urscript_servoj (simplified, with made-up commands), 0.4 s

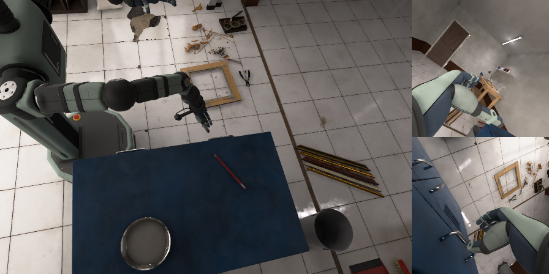R joints 107 16 42 65 49 -8 -137, 645 -265 801, 39 -70 -60, 12 68 -72, 40, tips 13 12 105, 18 65 106, 3 65 105, -10 65 102. L joints 146 30 13 132 -57 46 7, 513 65 1137, 38 -92 11, -91 -40 -12, 81, tips 13 10 103, 18 -89 104, 3 -89 105, -11 -90 102. Torso joints 639. Camera 460 -681 1727, 17 37 -91, 98 -20 10
right: servoj([1.8646, 0.2857, 0.7386, 1.1349, 0.8518, -0.1457, -2.3828])
right: rq_move(128)
right: set_thumb([0.013, 0.012, 0.105])
right: set_index([0.018, 0.065, 0.106])
right: set_middle([0.003, 0.065, 0.105])
right: set_ring([-0.010, 0.065, 0.102])
left: servoj([2.5479, 0.5276, 0.2249, 2.3022, -0.9896, 0.8034, 0.1288])
left: rq_move(0)
left: set_thumb([0.013, 0.010, 0.103])
left: set_index([0.018, -0.089, 0.104])
left: set_middle([0.003, -0.089, 0.105])
left: set_ring([-0.011, -0.090, 0.102])
set_torso([0.639])

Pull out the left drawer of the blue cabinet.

right: servoj([1.8068, 0.2925, 0.6964, 1.0316, 0.7885, -0.1834, -2.4389])
right: rq_move(190)
right: set_thumb([0.013, 0.022, 0.103])
right: set_index([0.018, 0.058, 0.105])
right: set_middle([0.003, 0.060, 0.105])
right: set_ring([-0.010, 0.063, 0.102])
